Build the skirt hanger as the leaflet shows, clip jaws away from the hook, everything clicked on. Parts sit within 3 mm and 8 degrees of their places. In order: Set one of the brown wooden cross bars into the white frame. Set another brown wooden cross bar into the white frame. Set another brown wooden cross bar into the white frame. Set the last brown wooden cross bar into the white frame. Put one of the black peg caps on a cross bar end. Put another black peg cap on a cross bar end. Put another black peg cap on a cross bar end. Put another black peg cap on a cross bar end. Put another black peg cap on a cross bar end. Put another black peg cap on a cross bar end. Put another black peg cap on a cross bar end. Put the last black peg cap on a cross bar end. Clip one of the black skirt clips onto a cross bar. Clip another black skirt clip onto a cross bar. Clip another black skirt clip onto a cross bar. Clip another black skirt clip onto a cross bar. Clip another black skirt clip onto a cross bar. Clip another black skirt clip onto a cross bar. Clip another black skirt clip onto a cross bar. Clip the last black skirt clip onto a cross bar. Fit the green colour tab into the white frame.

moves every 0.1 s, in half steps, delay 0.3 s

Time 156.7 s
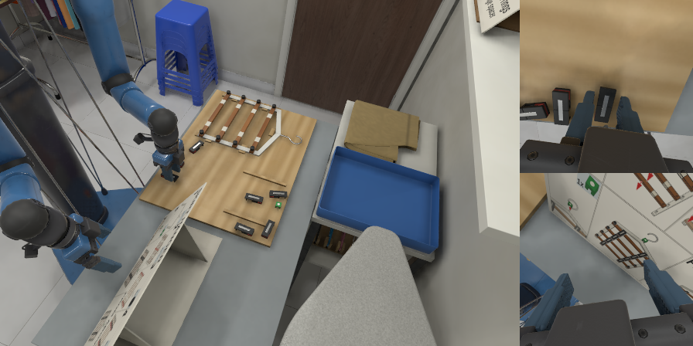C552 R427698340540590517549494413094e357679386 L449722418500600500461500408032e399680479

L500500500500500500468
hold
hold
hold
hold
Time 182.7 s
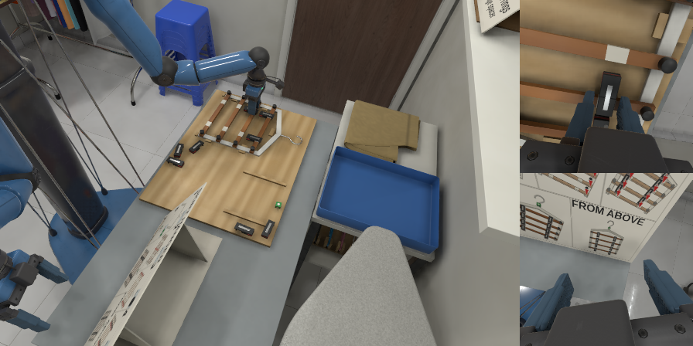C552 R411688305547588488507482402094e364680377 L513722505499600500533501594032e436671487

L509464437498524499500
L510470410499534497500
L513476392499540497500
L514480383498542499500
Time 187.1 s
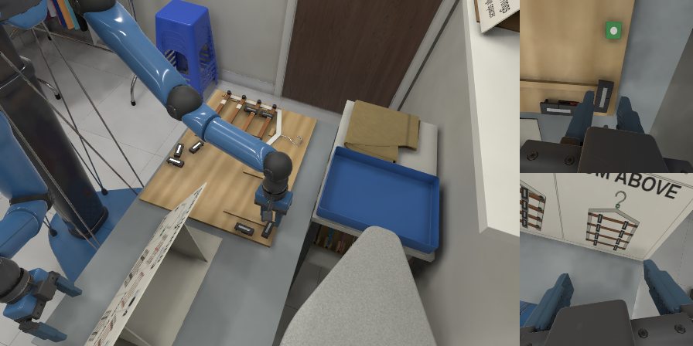C552 R411711305547587488507482402094e364702377 L528717378504600492592493460032e462655431

L499532502
L500528500
L499518502
hold
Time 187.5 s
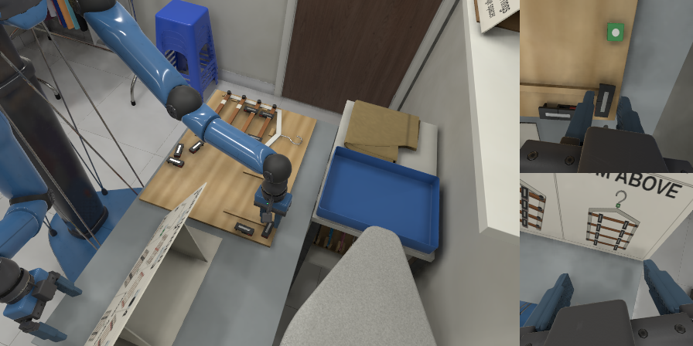C552 R411711305547588488507482402094e364702377 L528720378504600493591493460032e463655431

hold
L500498500500500500468
hold
hold
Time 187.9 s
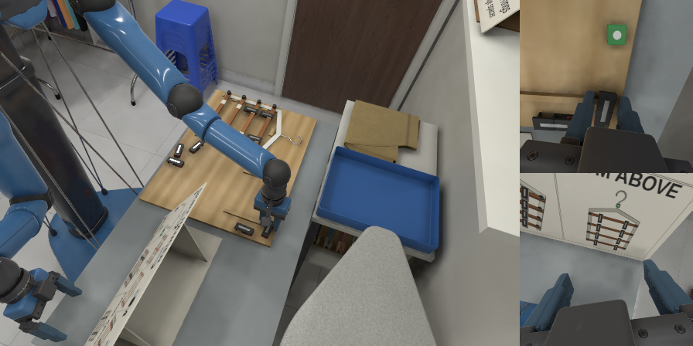C552 R411711305547588488507483402094e364702377 L528724378504600493591494460032e463654430

hold
hold
hold
hold
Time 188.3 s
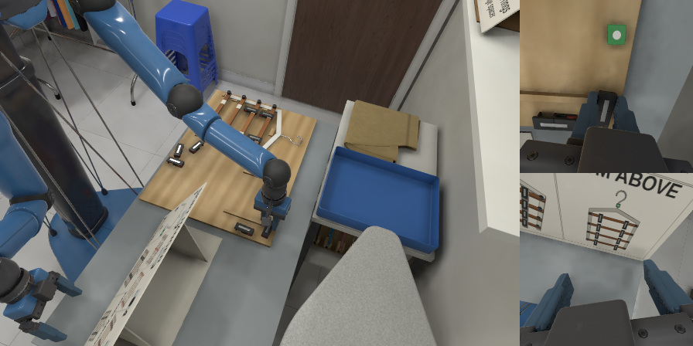C552 R411711305547588488507483402094e364702377 L528724378504600493591494460021e463653430

hold
R500496500 L500496500
R500484500e500484500 L500484500e497488501
R500468500e500466500 L500468500e497470501
R497454501e501458498 L499454502e497462501
R497448501e502458494 L497450501e497464501
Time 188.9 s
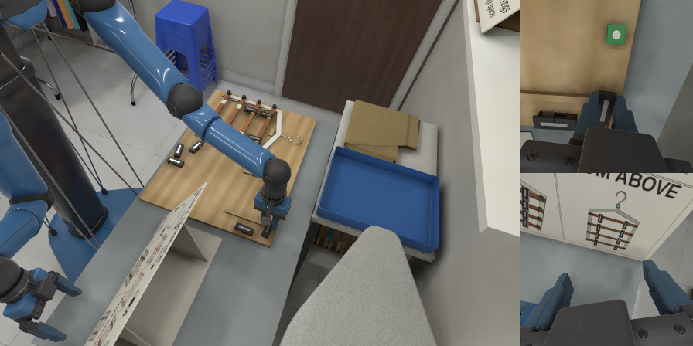C552 R411710305547588488507483402094e364702377 L528723378504600493591494460021e463653430

R500452500e502460494 L500454500e497464501
R500460500e501462498 L500460500e500462500
R500464500e500462500 L500464500e500464500
R500464500e500462500 L500464500e498464499
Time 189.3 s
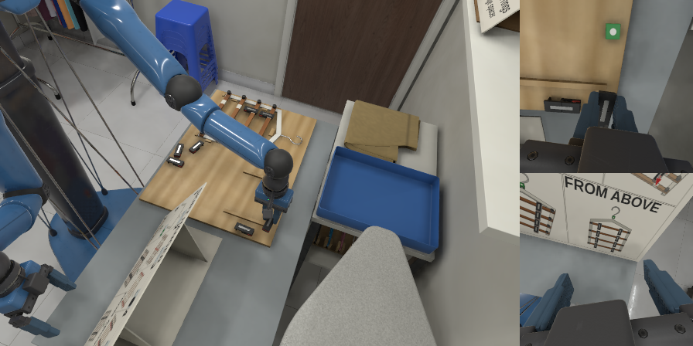C552 R410700305547587488507482402094e364695376 L528713378504600493591493460021e463646431

R500464500e500462500 L499464502e498464499
R500468500e499460504 L499468502e500462500
R500480500e496466509 L500480500e501464498
Re497484507 Le501482498
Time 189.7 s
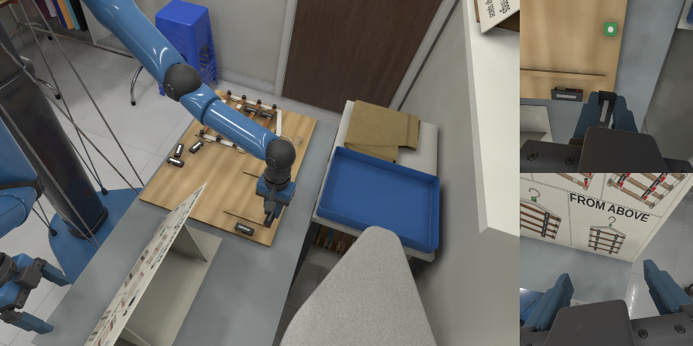C552 R411692305547588488507483402094e364686376 L528705378504600493591493460021e463638430

hold
hold
L500498500
hold
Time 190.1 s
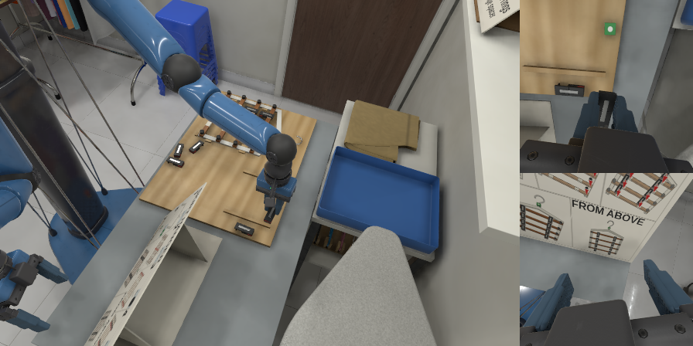C552 R411688305547587488507482402094e364680377 L528702378504600493591493460021e463631430

L497498507501502498500
L495500519501508498500
L486506542501518498500
L480508565501530496500
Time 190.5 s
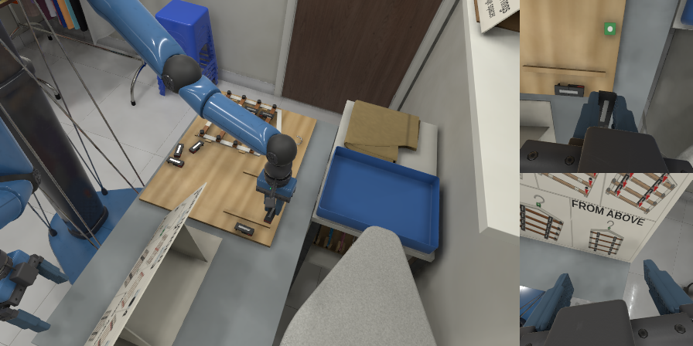C552 R411688305547588488507483402094e364680377 L528701378504600493591493459021e463631430

L473512584504538495500
L470512598504542495500
L467514605504546495500
L468514608504548495500
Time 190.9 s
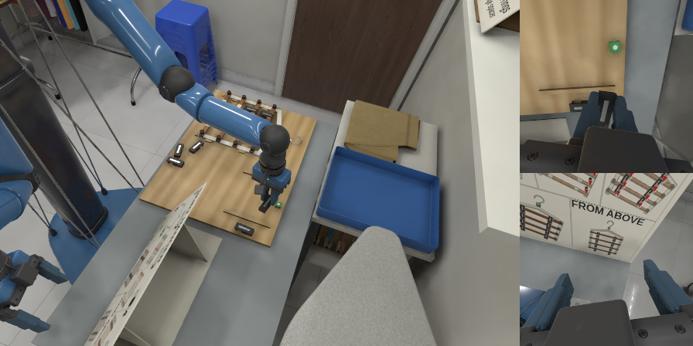C552 R411688305547588488507483402094e364680377 L525703389506600493583491444021e457645437

L468514608507548494500
L468514608507548494500
L468514608507550494500
L468514608508550495500
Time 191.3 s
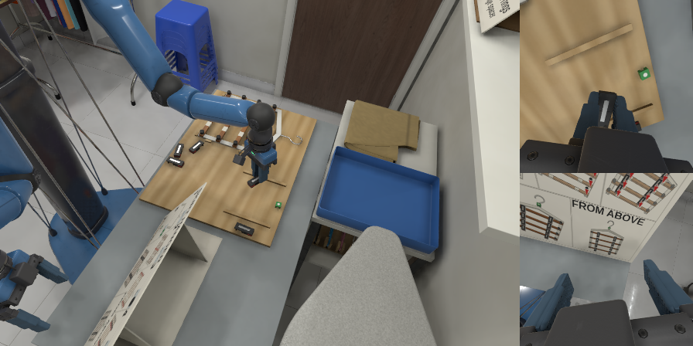C552 R411688305547588488507483402094e364680377 L518706412508599493558490419021e446662452

L468514608508548495500
L468514608508548496500
L468514608506548496500
L468514608507548494500
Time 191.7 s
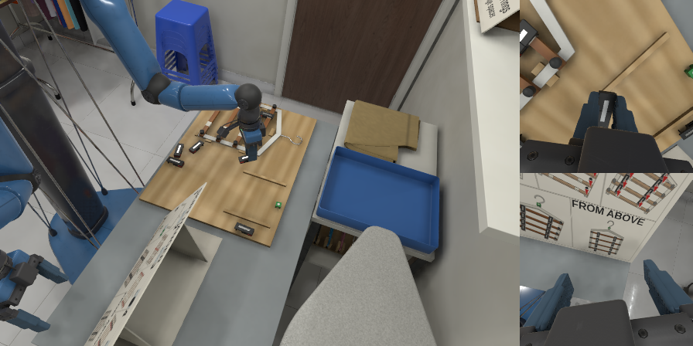C552 R411688305547588488507483402094e364680377 L510709438511599494520492402021e432673467

L468516603508546495500
L472518592508540495500
L479520573506532496500
L488526544505520498500
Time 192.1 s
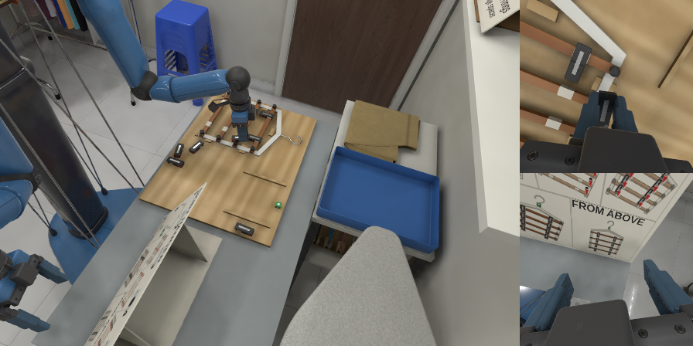C552 R411688305547588488507483402094e364680377 L504712459512599494487496401021e423677474

R500500500 L496524518
L499512504502502501500
L500504500
L500500500
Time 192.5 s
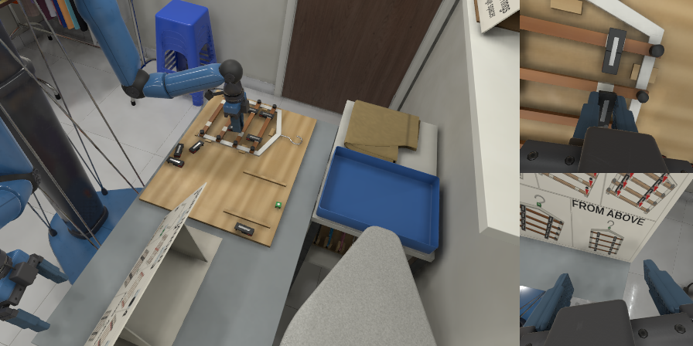C552 R411688305547587488507482402094e364680377 L500717472514599495468500405021e415679478

hold
hold
L503504499
L507510498
L510510497
